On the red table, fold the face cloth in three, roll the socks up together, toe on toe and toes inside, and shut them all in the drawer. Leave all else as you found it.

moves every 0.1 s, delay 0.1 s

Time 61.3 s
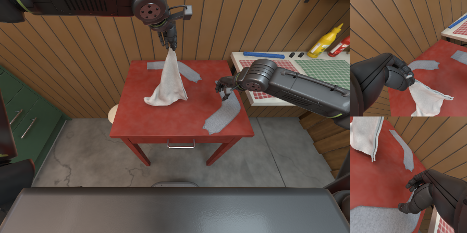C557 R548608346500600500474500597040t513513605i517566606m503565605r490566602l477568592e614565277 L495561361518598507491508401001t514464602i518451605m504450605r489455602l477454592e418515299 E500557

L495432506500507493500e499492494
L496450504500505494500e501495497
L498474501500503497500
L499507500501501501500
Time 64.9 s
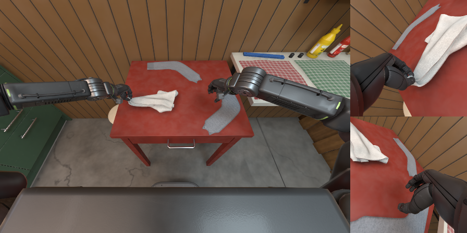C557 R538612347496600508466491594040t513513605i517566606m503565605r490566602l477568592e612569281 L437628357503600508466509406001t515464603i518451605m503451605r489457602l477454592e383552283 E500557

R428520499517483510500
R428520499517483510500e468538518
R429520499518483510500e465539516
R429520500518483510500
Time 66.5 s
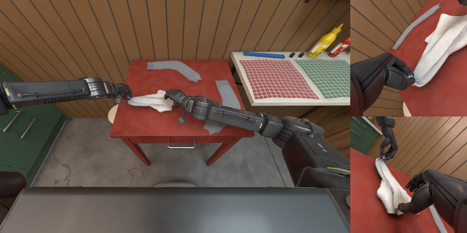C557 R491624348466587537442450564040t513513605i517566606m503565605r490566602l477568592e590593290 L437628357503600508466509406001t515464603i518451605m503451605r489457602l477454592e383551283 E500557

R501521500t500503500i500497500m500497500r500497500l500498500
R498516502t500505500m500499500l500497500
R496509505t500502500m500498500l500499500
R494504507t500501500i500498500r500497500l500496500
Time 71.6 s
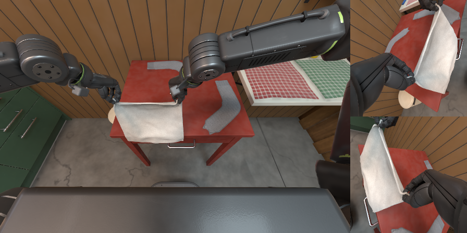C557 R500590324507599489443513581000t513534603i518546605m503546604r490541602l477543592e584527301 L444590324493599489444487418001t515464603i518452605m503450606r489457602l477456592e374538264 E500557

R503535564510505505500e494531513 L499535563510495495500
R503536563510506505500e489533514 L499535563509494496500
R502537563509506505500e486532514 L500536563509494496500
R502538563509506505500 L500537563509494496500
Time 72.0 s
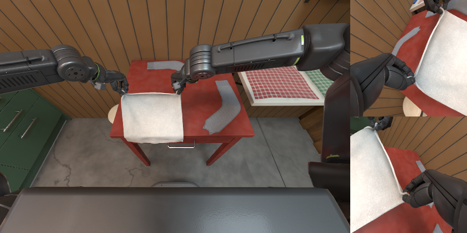C557 R500601345501600498447502585000t512534603i518546605m503546604r490541602l477543592e582536305 L443601344499600498447498415001t515464603i518452605m503450606r489457602l477456592e379539274 E500557

R502538563509506504500 L500536563509494496500
R502537563509506504500t502511496 L500536563509494496500
R502537563509506504500 L500536563510493496500e533523540
R502535559509506504500 L500534560509494496500
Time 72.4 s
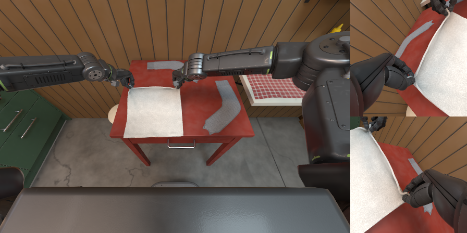C557 R500613365497600506452493588000t512534603i518546605m503546605r490541602l477543592e577546309 L443613364503600506453507412000t515464603i518452605m503450606r489457602l477456592e387544286 E500557

R502526543507505503500i499491497m501497499 L500525543507495497500
R502514524 L500513525
hold
Rm500496499r500499500
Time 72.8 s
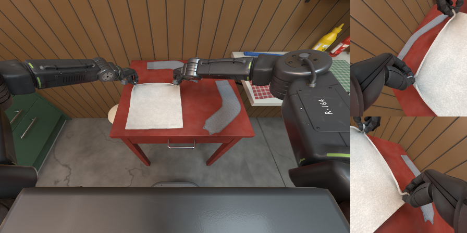C557 R500622380494599513457486589000t512534603i517546605m504546605r490541602l477543592e570555311 L443622379507599512458514410000t515464603i518452605m503450606r489457602l477456592e395549295 E500557

R501500500t502512496
Rl500499500
L501500500501500500500
Rt502512495i500490497
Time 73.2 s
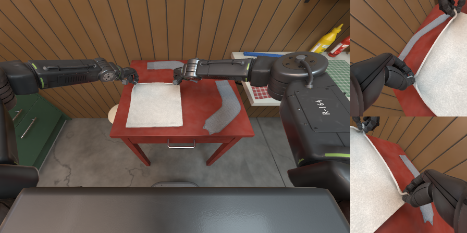C557 R500622381494599514458485589000t512534604i517546606m503546605r490540602l477543592e570556311 L443622381507599514459515410000t515464603i518452605m503450606r489457602l477456592e395550296 E500557

Rm500496498r500499500
Rl500499500
Rt502513495m500495498
hold
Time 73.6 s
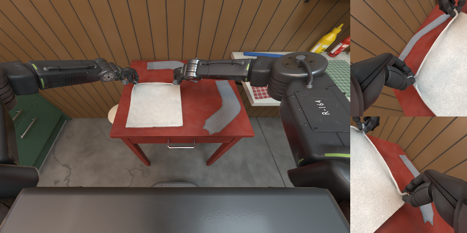C557 R500623381494599514458484589000t512534604i519545606m503546605r490540602l477541592e570556311 L443622381507599515459516410000t515464603i518452605m503450606r489457602l477456592e395550296 E500557

R501498491503500502500m501496498 L501497491499504501500
R502496476509500505500i498490496e524509492 L501494477497511502500e488499489
R502495462514499507500e536518487 L500493464496517503500e479502483
R502496454516499508500e538526483 L500496455497521502500e476506477
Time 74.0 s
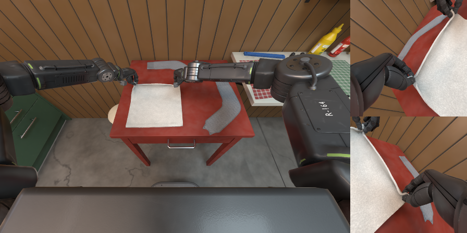C557 R500622377491598519459479589000t512534604i518545606m503545605r490539602l477541592e573557310 L443622377507599513453514413000t515464603i518452605m503450606r489457602l477456592e394550294 E500557

R501501452515499508500e533531482 L499501453498523501500
R501507454513500507500e527533482 L498508454499524500500
R500514457511500506500e520534483 L497514457500523500500
R500519460509500505500 L497519460500521499500
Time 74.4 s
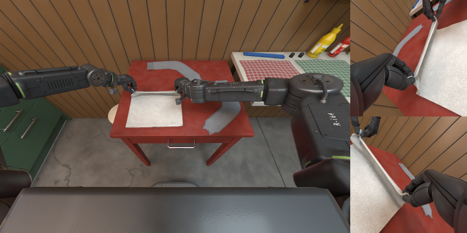C557 R500623364484593534460463584000t512534604i518546606m503545605r490539602l477541592e584565305 L442623364507599509434512426000t515464603i518452605m503451606r489457602l477456592e386552287 E500557

R501523464509500505500 L498522463500517499500
R501527466508500505500 L500525466500514499500
R501524472507500504500t502511496i499491497m500497499r500501500l500501500 L500523472500510500500t499492497i500507498r500499500l500499500
R501516481t501504498i500497498m500501499r499506500l499506500 L501515481t499499499i500503499m500501499r500496500l500495500
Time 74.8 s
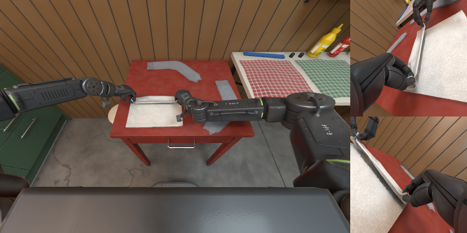C557 R500630353480588543462453580000t512534604i518546606m503545605r490539602l477541592e588577300 L442630353510599508421512440000t515464603i518452605m503451606r489457602l477455592e382558281 E500557

R501507489t501496500i500503499m500505500r500510500l499508500 Lt498508501i500496500m500497499r500491500l500493500
Rt500488501i500513500m500511500r500514501l500516500 L501501494t497515501i500490500m500491499r500487500l500486500
Rt501484501i499514499m500514500r500514500 Lt498516501i500488500m501490499
R501499498t500488501i499512499m500512500 Lt499510500i500493500m501493500r500493500
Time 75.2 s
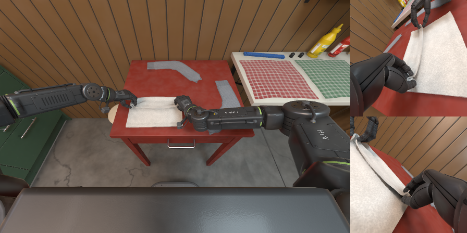C557 R500633350478587545463450578014t512527604i518554606m503553605r489552603l476553592e589582297 L442633349510599507419512443017t513475604i518445605m503445605r489446602l476444592e380560279 E500557

Rt500495500i500504499m500505500r500505499l501505500 Lt500503500m500498500l500497500
Ri500499500m500499500 Lr500498500
R500499499t500501500 Li500501500
hold
hold
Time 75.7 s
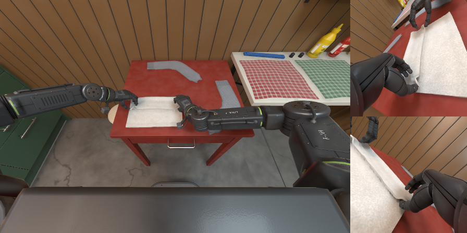C557 R500633350478587545463450578027t513520604i517559605m503559605r489559602l477561592e589582297 L442632349510599507419512443027t513480604i518441605m503441605r489441602l476440592e380560278 E500557

hold
hold
L502499499
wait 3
R506496497499500499500t500498500i500502500m500502500r500502500l500502500 L497496497499498500500t500502500i500498500m500499500r500498500l501498500
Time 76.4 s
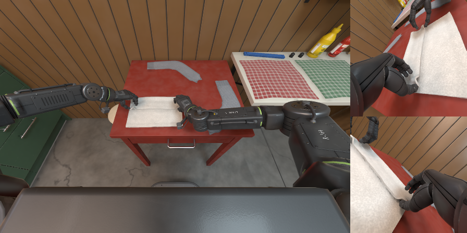C557 R500633350478587545463450578026t513520604i517559605m503559605r489559602l477561592e589582297 L442632349510599507419512443027t513480604i518441605m503441605r489441602l476440592e380560279 E500557

R510492495497500498500t500496500i500503500m500503500r500504500l500504500e508487501 L492492495499497500500t500503500i500496500m500497500r500496500l501496500
R514489494495500498500m500503500e512482500 L489490494499495501500
R516488493494500497500i500502500m500503500r500503500l500503500 L487489493499495501500t500503500i500497500m500497500r500497500l500497500
R515489491493499496500t500497500i500503500m500503500r500503500l500503500 L488489490499494501500t500503500i500498500m500497500r500498500l500497500
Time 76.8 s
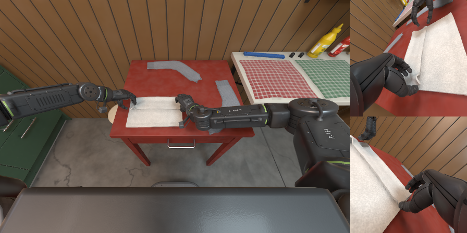C557 R503631348480588542462453580033t513517604i517562605m503562605r489562602l477564592e591579297 L440630348509599507421511440033t513483604i518438605m503438605r489437602l477436592e379558277 E500557

R513490487492498495500 L490491486499493501500t500503500i500497500r500498500l500497500
R507493479490496494500t500497500i500502500m500502500r500502500l500502500 L495494477499491501500m500498500r500498500
R501496471487494493500i500502500m500502500r500502500l500502500 L501497468499489501500t500503500i500498500m500498500r500497500l500498500e489492479
R496498464485492491500t500498500m500502500 L505499459499487501500r500498500e489495476
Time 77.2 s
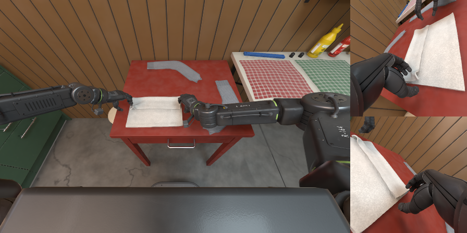C557 R507628344484593533458463583038t512514604i517565605m503565605r489565602l477567592e595573297 L436628343507600506426510433039t512486604i518435605m503435605r489435602l477433592e376556272 E500557

R494500460483490490500t500498500i500503500m500502500r500502500l500502500 L508500455499486501500t500503500i500498500m500498500r500498500l500498500
R492501458482490489500t500498500m500502500r500502500e492477512 L510501453498485501500
R493501459483490490500e488478512 L510501456498485501500
R494501469487493493500e491482510 L507500468499489501500
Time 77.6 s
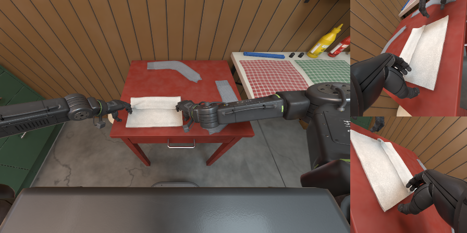C557 R505628331491598515447482583043t512512604i518568605m503567605r489568602l477569592e594567299 L439629329505600505437507423043t512489604i518433605m503433605r489432602l477431592e372556263 E500557

Re493490506
R499500492496498498500
L501499498500499500500
hold
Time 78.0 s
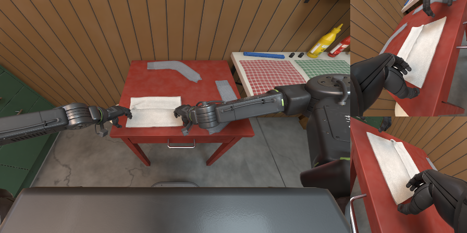C557 R504629325496600506442492581044t512511604i518568605m503568605r489568602l477569592e592563302 L440629323504600505443507418044t512489604i518433605m503433605r489432602l477431592e371557259 E500557

hold
hold
R500509501 L502509500
R498518502 L504518501
R497526504 L505526502
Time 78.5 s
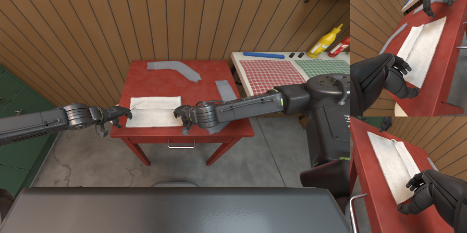C557 R504630325496600506442493581044t512511604i518568605m503568605r489568602l477569592e591563302 L440630324504600505443507418044t512489604i518433605m503433605r489432602l477431592e371557259 E500557

R497527504 L505527503501500500500
R498520502 L503520502
R499511500 L502511500
L501504499
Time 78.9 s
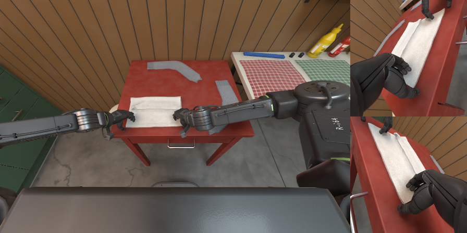C557 R503637327496600506442493581044t512511604i518568605m503568605r489568602l477569592e589568302 L441638324504600506443507418044t512489604i518433605m503433605r489432602l477431592e373560263 E500557

Rt501502500i500497500m500497500r500498500l500499500 Lt501497500i500502500m500502500r500502500l500501500
R501503500t501504500m500499500r500494500l500494500 Lt501495500m500501500r500506500l500506500
Rt502510499i500495500m500498500 Lt502490500i500505500m500502500
R501503501501501500500t502516498i500493500m500497500 Lt502484499i499507500m500503500
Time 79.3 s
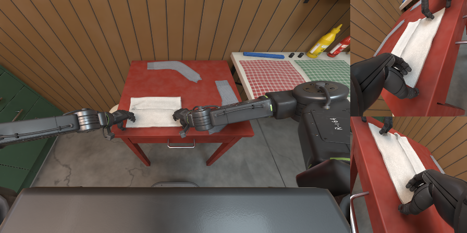C557 R503638327496600505442493581042t511512604i517566605m503566605r489564602l477566592e589569303 L441638325504600506443507418042t511489604i518434605m503434605r489436602l477434592e373561264 E500557

Rt502513499i500495500r500498500 Lt502487499i499505500r500502500l500502500
R500503501t502514498i500493499m500495499r500497500l500497500 L501503502t502485498i500506499m500504500r500503500l500503500
Rt501507499i500494499m500495500r500495500l500495500 Lt501491498i500506499m500505500r500505500l500505500
Rt500502500r500495500l500495500 Lt500497500i500504500r500505500
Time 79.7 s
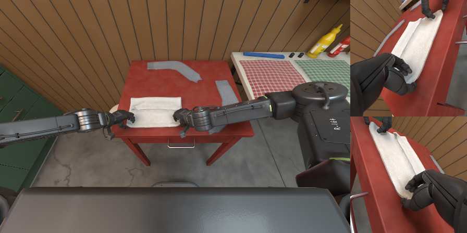C557 R502638327496600506442492581021t514528603i518561605m503562604r489560602l477562592e589569302 L441638325504600506443507418023t513474603i518440605m503437605r489440602l477438592e373561264 E500557

Rt499497501i500496500r500496500l500496500 Lt500502501r500504500l500504500
Rt499496501i500497500m500498500r500497500l500497500 Lt500504501m500502500r500503500l500503500
Rt499496501i500498500 Lt500503501m500502500r500503500l500503500
R501502499t500496501i500499500m500499500r501500500l500500499 Lt500504501i500501500r501500500l500500499
Rt499494501i500498500m500498500r500503500l500503499 Lt499505501r500497500l500497500
Rt500499501i500499500m500500501r500500501l500501500 Lt500502501m500500501r500500499l500500499
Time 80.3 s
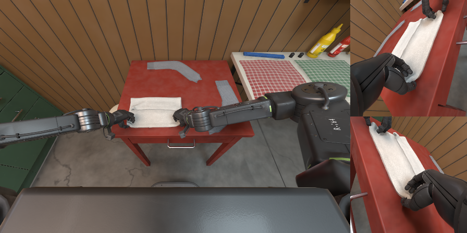C557 R502638327496600507442492581021t513526603i518559605m503560605r489555602l477556592e589569302 L442638325505600506443508418020t513474603i518442605m503440605r490446602l477444592e373561264 E500557

R501502500t500504499i500496499m500499500r500499500l500499500 Lt500497500i500503500m500501500r500501500l500501500
Rt501510498i500494499m500497500 L500502500t500493498i500505499m500503499
Rt501508498m500497499r500499500 L500502500t500494499r500502500l500501500
R501502499t500504499r500499500l500499500 Lt500498500i500504499m500502500l500502500
